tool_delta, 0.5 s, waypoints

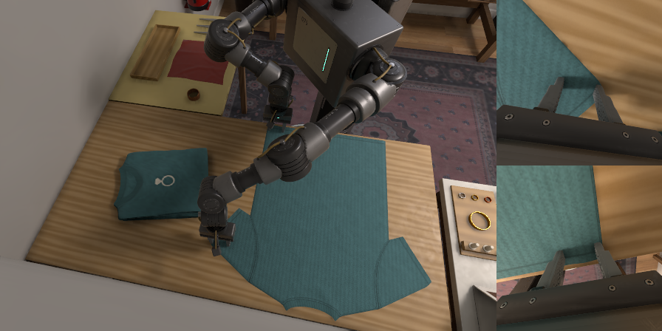R 92 1002 690, -1 100 -1, -98 -1 18, 50. L -127 1001 213, -3 99 -17, -99 0 17, 50. Base. Camera 1016, -2 89 46, 100 3 0

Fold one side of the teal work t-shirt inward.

R500500500500500500501 L500500501500500500500 B500500500
